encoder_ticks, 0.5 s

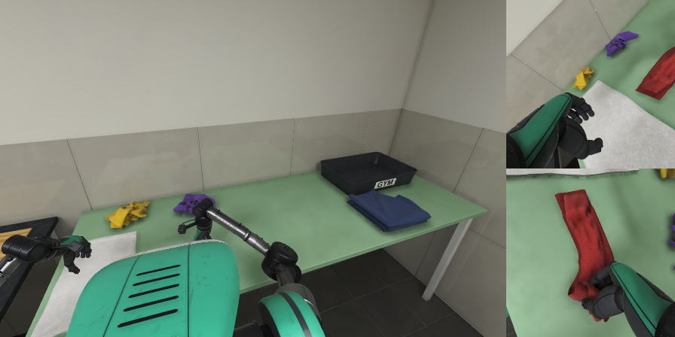R joints 84 22 -57 76 64 -107 10, 566 -114 35, -48 -32 -81, 67 46 -58, 6, tips 15 34 125, 21 55 125, 4 56 125, -13 50 122, -28 52 109. L joints 80 72 -47 110 75 -71 20, 578 298 150, 9 -1 -100, -96 25 -9, 44, tips 15 -17 124, 21 -76 125, 4 -76 125, -13 -76 122, -28 -79 109. Torso joints 144. Base. Camera -134 -38 774, 84 -31 -45, -34 -94 1
3009,2304,1402,2911,2779,836,2156,6,15,34,125,21,55,125,4,56,125,-13,50,122,-28,52,109,2962,2865,1512,3295,2897,1242,2273,44,15,-17,124,21,-76,125,4,-76,125,-13,-76,122,-28,-79,109,144,0,0,2048

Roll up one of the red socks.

3098,2223,1297,2730,2841,796,2116,3,15,37,124,21,54,126,4,56,125,-13,50,122,-28,52,109,2963,2866,1513,3295,2898,1240,2273,44,15,-17,125,21,-76,125,4,-76,125,-13,-76,122,-28,-79,109,143,0,0,2048
